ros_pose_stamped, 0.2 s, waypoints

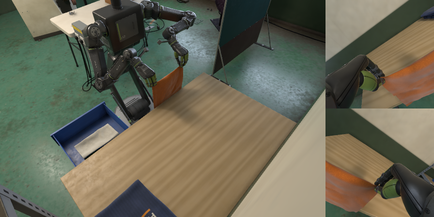R 478 -117 1020, 26 11 -96, 96 -1 27, 0, tips 16 39 124, 22 52 126, 3 51 125, -13 47 121, -28 49 109. L 477 127 1021, 27 -11 -96, -96 0 -27, 0, tips 15 -37 124, 20 -51 126, 5 -49 125, -13 -47 122, -28 -48 110. Base. Camera 1214 -682 1849, -50 42 -76, 68 73 -5
right_pose: {position: {x: 0.4780, y: -0.1171, z: 1.0196}, orientation: {x: 0.696, y: 0.703, z: 0.135, w: 0.054}}
right_gripper: {position: 0.0000}
right_thumb: {thumb_x: 0.0156, thumb_y: 0.0386, thumb_z: 0.1244}
right_index: {index_x: 0.0216, index_y: 0.0520, index_z: 0.1261}
right_middle: {middle_x: 0.0035, middle_y: 0.0507, middle_z: 0.1245}
right_ring: {ring_x: -0.0127, ring_y: 0.0470, ring_z: 0.1211}
right_little: {little_x: -0.0276, little_y: 0.0487, little_z: 0.1093}
left_pose: {position: {x: 0.4767, y: 0.1269, z: 1.0211}, orientation: {x: -0.694, y: 0.705, z: -0.135, w: 0.059}}
left_gripper: {position: 0.0000}
left_thumb: {thumb_x: 0.0151, thumb_y: -0.0373, thumb_z: 0.1242}
left_index: {index_x: 0.0203, index_y: -0.0515, index_z: 0.1259}
left_middle: {middle_x: 0.0045, middle_y: -0.0489, middle_z: 0.1249}
left_ring: {ring_x: -0.0127, ring_y: -0.0468, ring_z: 0.1219}
left_little: {little_x: -0.0281, little_y: -0.0484, little_z: 0.1096}
base: {forward: 0.0000, left: 0.0000, turn_left: 0.000}

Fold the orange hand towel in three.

right_pose: {position: {x: 0.5275, y: -0.1170, z: 1.0096}, orientation: {x: 0.699, y: 0.699, z: 0.137, w: 0.055}}
right_thumb: {thumb_x: 0.0192, thumb_y: 0.0717, thumb_z: 0.1077}
right_index: {index_x: 0.0188, index_y: 0.0305, index_z: 0.1160}
right_middle: {middle_x: 0.0048, middle_y: 0.0436, middle_z: 0.1208}
right_ring: {ring_x: -0.0127, ring_y: 0.0469, ring_z: 0.1212}
right_little: {little_x: -0.0275, little_y: 0.0495, little_z: 0.1093}
left_pose: {position: {x: 0.5248, y: 0.1284, z: 1.0111}, orientation: {x: -0.691, y: 0.706, z: -0.142, w: 0.059}}
left_gripper: {position: 0.0003}
left_thumb: {thumb_x: 0.0193, thumb_y: -0.0713, thumb_z: 0.1074}
left_index: {index_x: 0.0192, index_y: -0.0302, index_z: 0.1156}
left_middle: {middle_x: 0.0053, middle_y: -0.0409, middle_z: 0.1201}
left_ring: {ring_x: -0.0126, ring_y: -0.0471, ring_z: 0.1219}
left_little: {little_x: -0.0280, little_y: -0.0484, little_z: 0.1096}
base: {forward: -0.0007, left: 0.0001, turn_left: 0.000}
